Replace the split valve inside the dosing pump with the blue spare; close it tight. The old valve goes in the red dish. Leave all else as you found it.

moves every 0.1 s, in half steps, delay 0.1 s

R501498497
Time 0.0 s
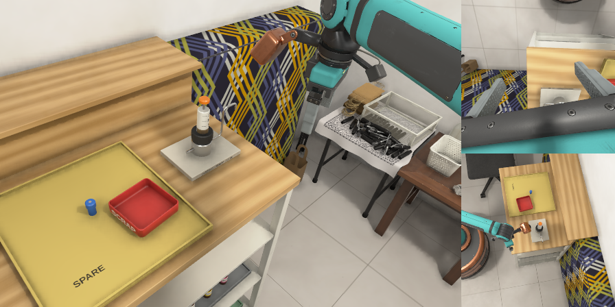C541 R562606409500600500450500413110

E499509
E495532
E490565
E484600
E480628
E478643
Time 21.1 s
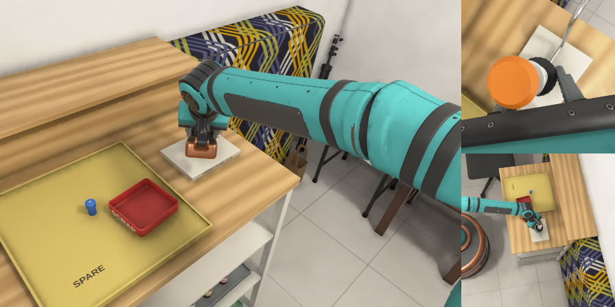C541 R502642433495588548600501509054

R501498496502446498500
R501498496501472498517
R502498496501506498500
R502496496501538498500
R501496498501566498500
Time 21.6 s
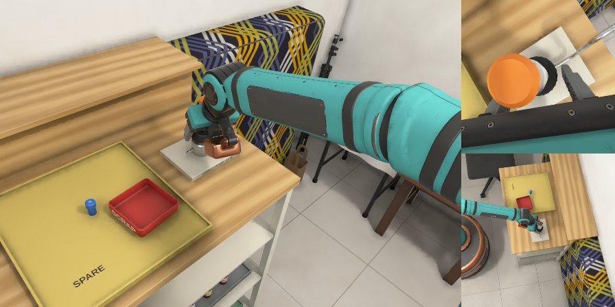C541 R502643433479588543591501541071

R501496498501582498500
R501496498502592499500
R500498498502602500500
R500496498502614500500
R502498500500626500500
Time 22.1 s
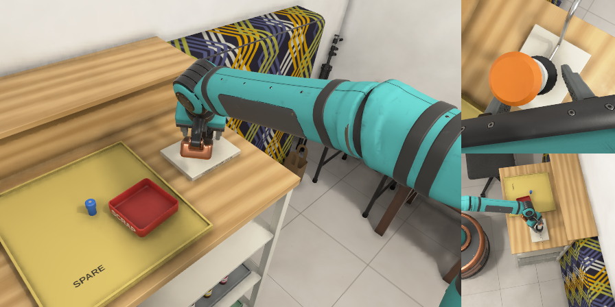C541 R502642433506588548599500488071

R502498499500636500500
R502498499500644500500
R502498496500648497500
R503496497500648497500
R502498497499648497500
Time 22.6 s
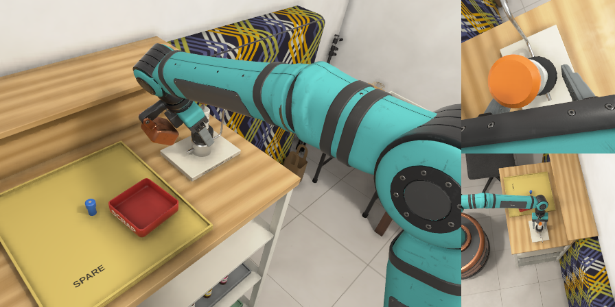C541 R502642433541588524548501413071

R501496496498648499500
R502498496498650500500
R502496498498638500494
R501496497498616501500
R501496497499584498500
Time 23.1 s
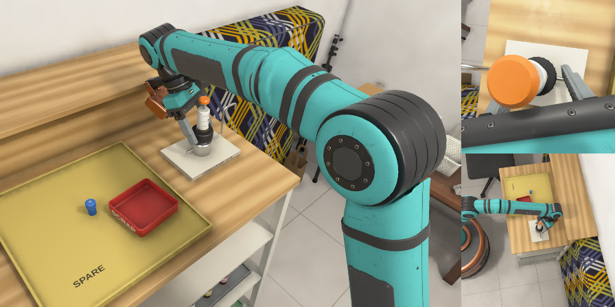C541 R502643433542588476449501414070

R499496496500548500500
hold
hold
R501498498500502500500
hold
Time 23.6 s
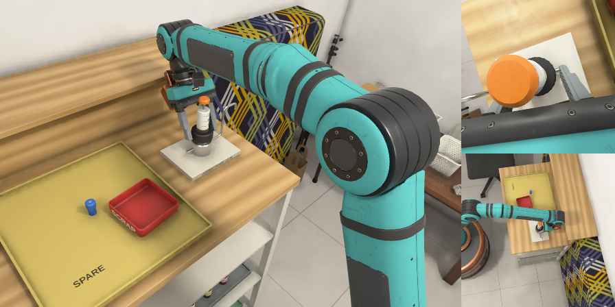C541 R502642432530588462421500438065

hold
hold
hold
R500496497500480500460
R499496494500456500460
R499496494500422500460
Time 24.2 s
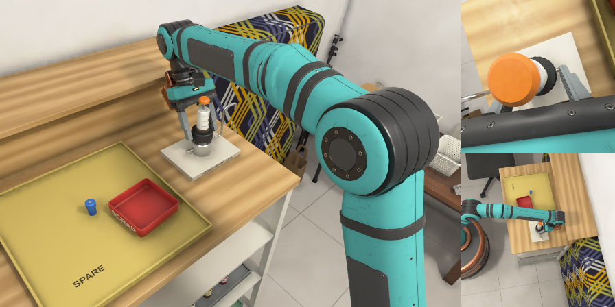C541 R502642433531587462422500437062

R498496493500396500490
R500496494500378500490
R500496493500372500490
R501496493500372500500
R501496494500372500500
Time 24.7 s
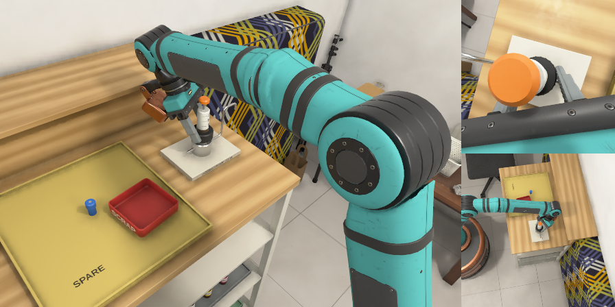C541 R502642433548587491480501402054

R502496494498372500500
R503496494498370500500
R504496495498372499500
R503496495498372499500
R504496495498374499500
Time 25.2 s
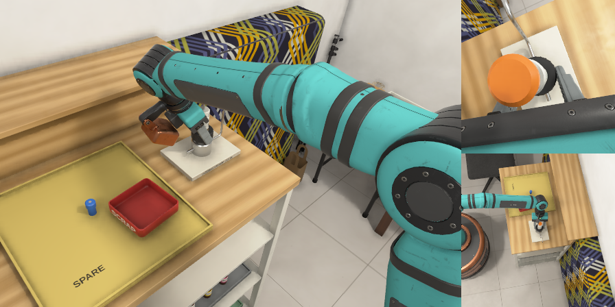C541 R502642433536588533566501425054

R505496496499376498500
R503496496499386498500
R503496497499396498500
R504496497502406498500
R502496496502416498500
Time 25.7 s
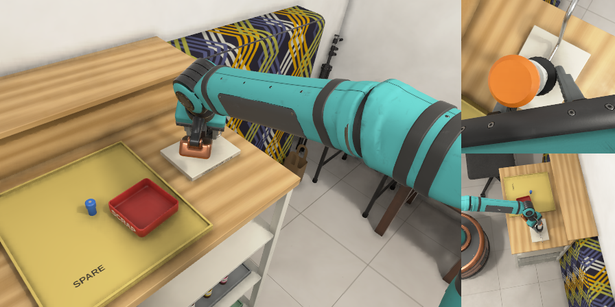C541 R502642433499588548600501500054

R501496496502430498500
R501496496502456499500
R501496496503482499517
R502496496501518498500
R501496498501548498500
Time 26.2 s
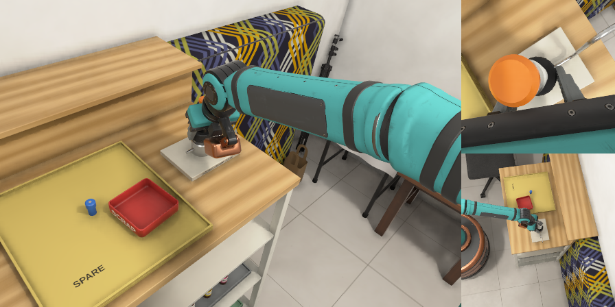C541 R502642433479588543591501542060

R498496499500572500500
R500498500500586500500
R500498498500594500500
R502498498500606498500
R502496498502618498500
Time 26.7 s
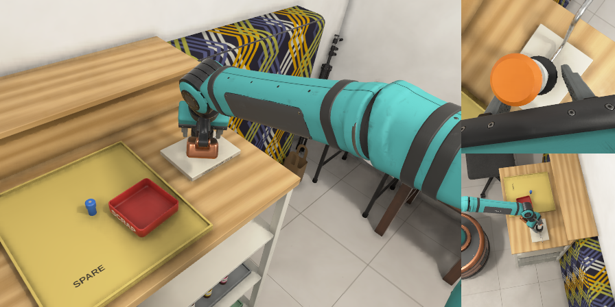C541 R502642433500588548600501498071

R502498500502630498500
R502498499502638499500
R502498499502644499500
R500496497500648500500
R502498497498650499500
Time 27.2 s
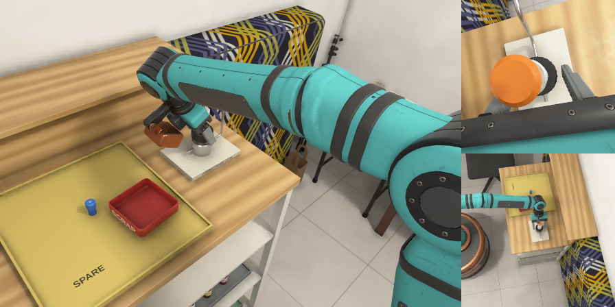C541 R502642433538588530561501421071

R502498496498650499500
R503498497498650500500
R502498496498648500494
R501496496498632498500
R500496496497608499500
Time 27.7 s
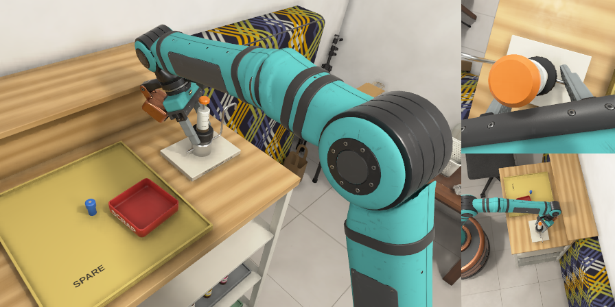C541 R502642433544588482462501408065

R499496496499572498500
R500496497500538500460
R498498496500500500460
R498498496500468500490
R498498496500434500490
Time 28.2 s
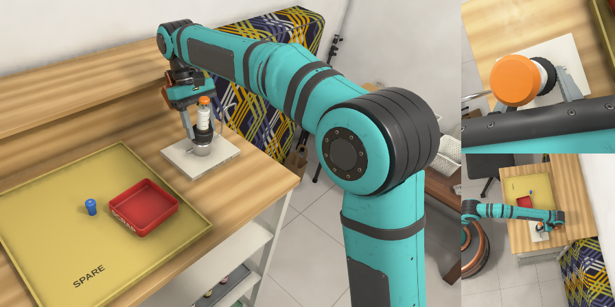C541 R502642433531587462422500437054

R500498494500404500490
R500498494500384500500
R498498494498374501500
R499498494498372501500
R500498494498370501500
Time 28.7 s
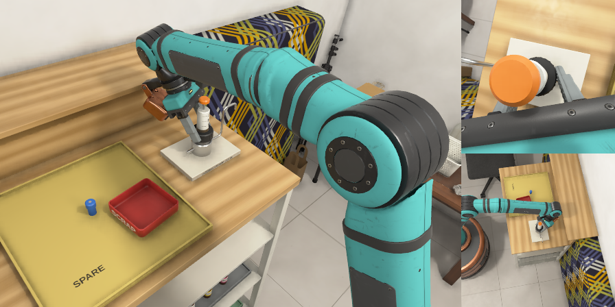C541 R502642433547587488474501403054

R502498494498370500500
R503498494498370500500
R502498494498370499500
R503498495498370499500
R502498494498372499500
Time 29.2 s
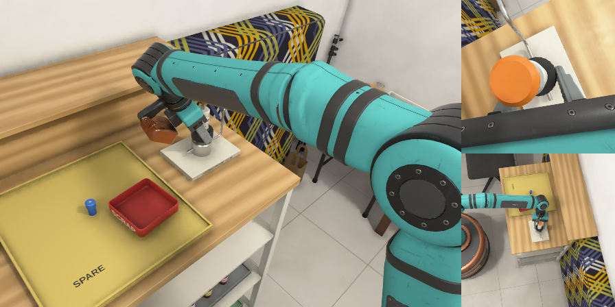C541 R502642433538587530561501421054

R503498495499374499500
R502498496499382498500
R503498497499392498500
R503498495500402498500
R502498496500412498500
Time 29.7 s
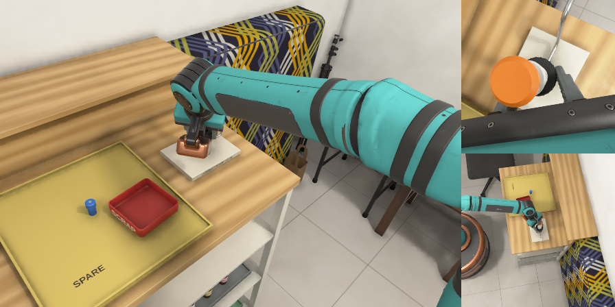C541 R502642433501587548600501495054

R500498496500424498500
R501498496500446498500
R501498496501472498518
R502498496501506498500
R500498496501538498500
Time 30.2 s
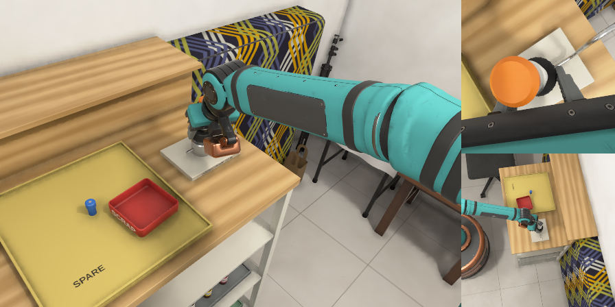C541 R502642433479587543591501542054

R500496496501566498500
R501496498501582498500
R502496499501592498500
R502498500500602500500
R500496500502614500500
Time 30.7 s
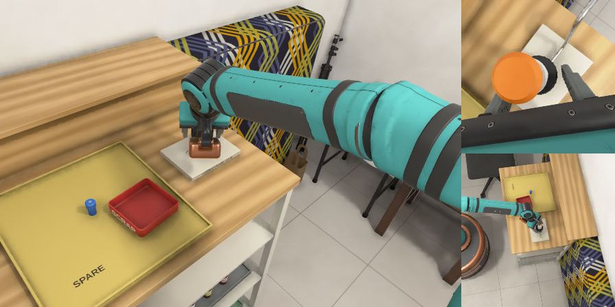C541 R502642433499588548600500502072

R502498500502626500500
R501496498502636499500
R503496496500644500500
R502496496500648500500
R501498498498650499500
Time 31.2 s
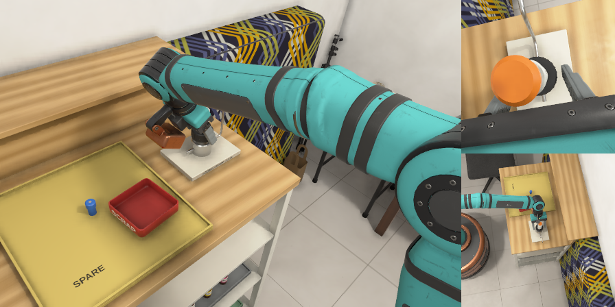C541 R502642433536588532566501425072

R501498498499648497500
R501498496499648498500
R502498496498648500500
R502498496498638500494
R501496497498616501500
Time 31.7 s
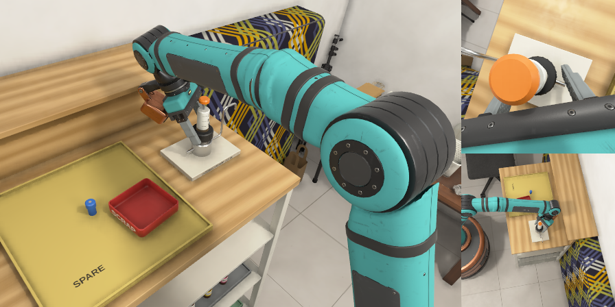C541 R502642433546588485468501405072

R501496497497584499500
R500496497499548498500
hold
R500498497500506500500
hold
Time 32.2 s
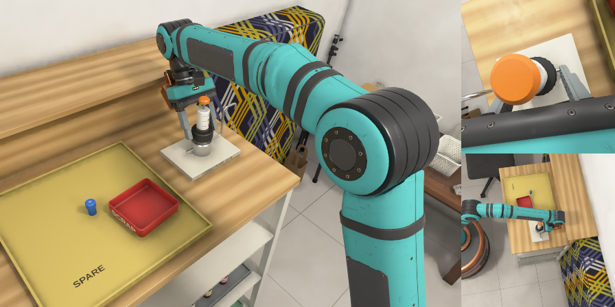C541 R502642433531587462422500438066

hold
hold
hold
R500496497500480500460
R499496494500456500460
R499496494500422500460
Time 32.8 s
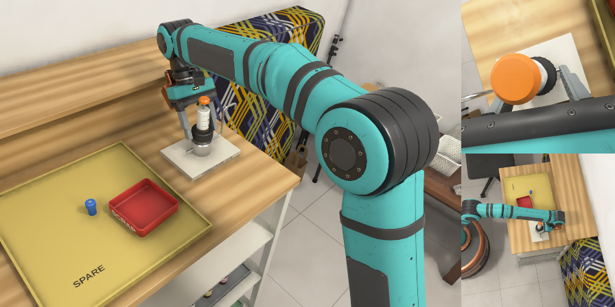C541 R502642433531587462422500437066

R500498494501398501490
R500498494500380500490
R500498493500374500490
R501498493500370500500
R501498494500372500500
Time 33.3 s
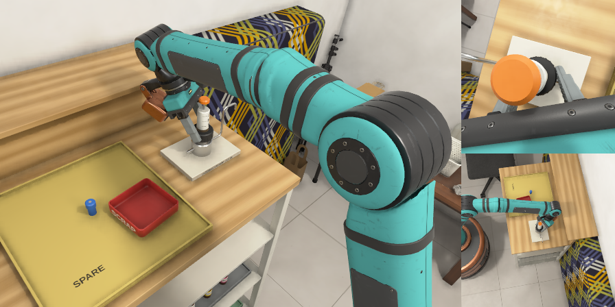C541 R502642433547588491480501402054

R502498494500372500500
R503498494498372500500
R504498495498372499500
R503496495498372499500
R504496495498372499500
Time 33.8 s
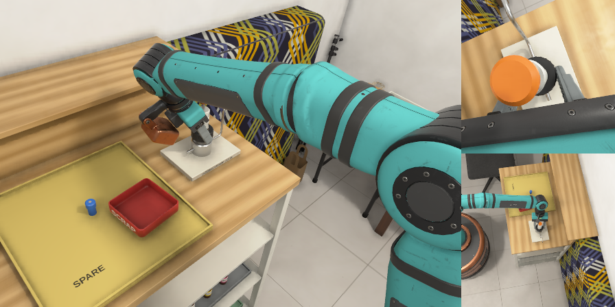C541 R502642433536588532566501425054

R505496496500376497500
R503494496501386497500
R503494497501396497500
R504492497500406498500
R502490496500416500500
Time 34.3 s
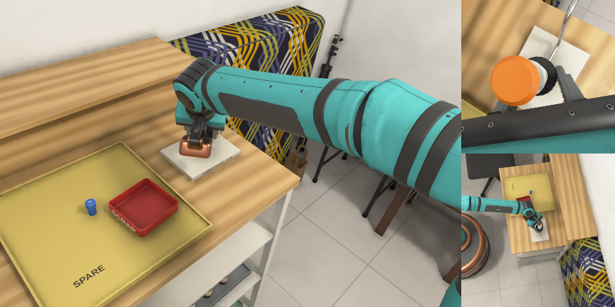C541 R502642433500588548600501500054

R501490496502430500500
R499492496502454500500
R499494497
hold
hold
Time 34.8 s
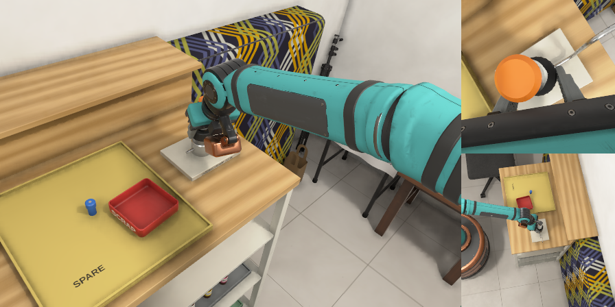C541 R502641433479587544590500543054

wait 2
R501500498
R502504496
hold
R501502498500500500510
hold
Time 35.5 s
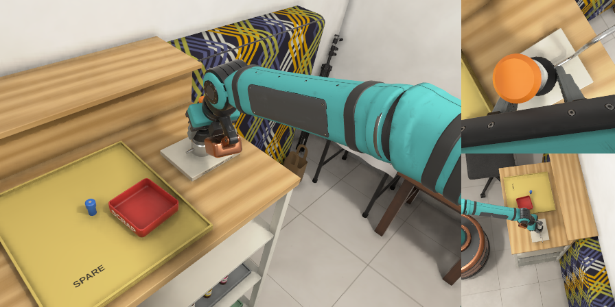C541 R502642433479587544590500544054

hold
hold
R502496496
R503488493
R504480491
R504466491
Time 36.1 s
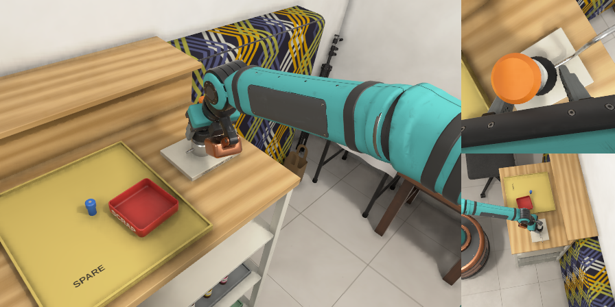C541 R502642433479587543590500544064

R502456492
R498454499
R496460503
R497474505
hold
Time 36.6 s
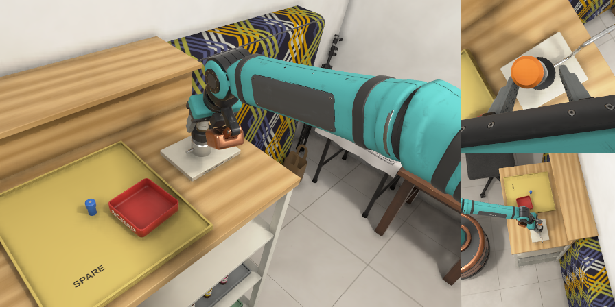C541 R502634432479587544590500544064

hold
R501498498500500500484
hold
hold
hold
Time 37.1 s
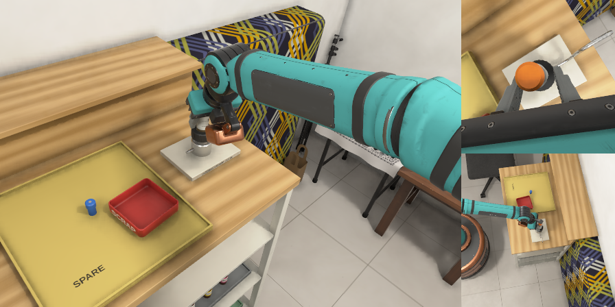C541 R502633433479588543590500544048

R501496498500500500460
R501496498500500500460
R501496498500500500471
hold
hold
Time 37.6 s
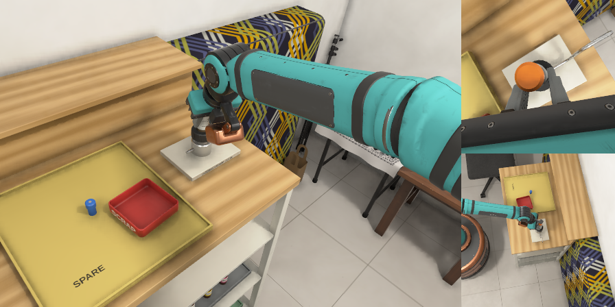C541 R502633433479588543590500544029

hold
R499484497
R499470497
R500444496
R497426496
R474414490
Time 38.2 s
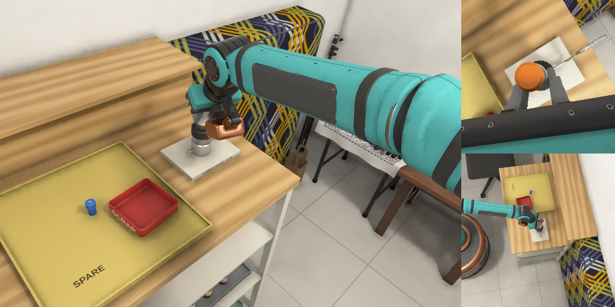C541 R502628433479588543590500544029

R445420480
R413452469
R391488463
R377520461
R373534459
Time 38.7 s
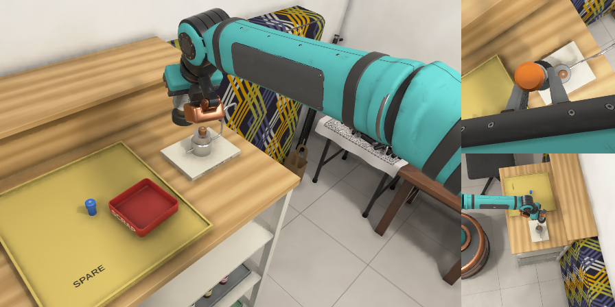C541 R488618428479588543590500543029

R374536457
R374538457
R375540456
R380548458
R401566466
